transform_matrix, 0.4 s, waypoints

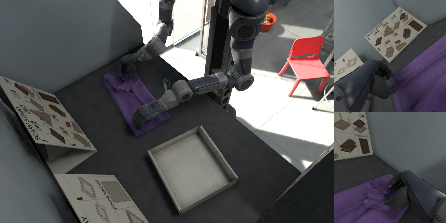R 403 -182 825, 38 0 -92, 41 -90 17, 26, tips 15 26 124, 21 68 126, 4 67 125, -13 68 122, -28 69 109. L 501 82 804, 40 -12 -91, -86 28 -41, 24, tips 15 -27 124, 21 -67 125, 4 -67 126, -12 -67 122, -27 -69 110. Base. Camera 772 646 1738, -34 -47 -82, -77 64 -4
right matrix: 0.828 0.408 0.385 0.403 0.441 -0.897 0.002 -0.182 0.346 0.168 -0.923 0.825; gripper: 0.026; thumb: 0.015 0.026 0.124; index: 0.021 0.068 0.126; middle: 0.004 0.067 0.125; ring: -0.013 0.068 0.122; little: -0.028 0.069 0.109
left matrix: -0.308 -0.865 0.398 0.501 -0.951 0.285 -0.117 0.082 -0.012 -0.414 -0.910 0.804; gripper: 0.024; thumb: 0.015 -0.027 0.124; index: 0.021 -0.067 0.125; middle: 0.004 -0.067 0.126; ring: -0.012 -0.067 0.122; little: -0.027 -0.069 0.110
base: 0.000 0.000 0.000

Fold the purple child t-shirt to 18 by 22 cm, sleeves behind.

right matrix: 0.755 0.626 0.197 0.418 0.633 -0.773 0.030 -0.185 0.171 0.102 -0.980 0.852; thumb: 0.015 0.027 0.124; index: 0.021 0.067 0.126; middle: 0.004 0.068 0.125; little: -0.028 0.070 0.109
left matrix: -0.502 -0.851 0.151 0.491 -0.865 0.496 -0.081 0.066 -0.006 -0.171 -0.985 0.836; thumb: 0.015 -0.028 0.124; index: 0.020 -0.067 0.125
